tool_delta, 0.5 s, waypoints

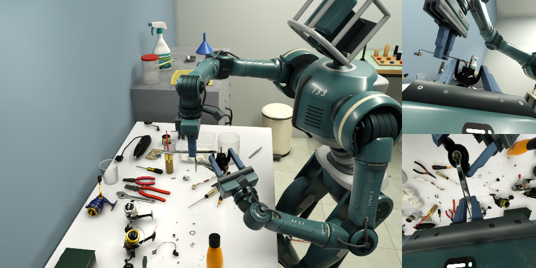R -39 588 942, 1 100 0, -9 0 -100, 12. L 48 601 933, -42 -43 80, 90 -9 43, 56. Base. Camera 1609, -1 49 87, 100 2 0

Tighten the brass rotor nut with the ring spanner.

R500503495500503495488 L501500501500500500491 B500500500
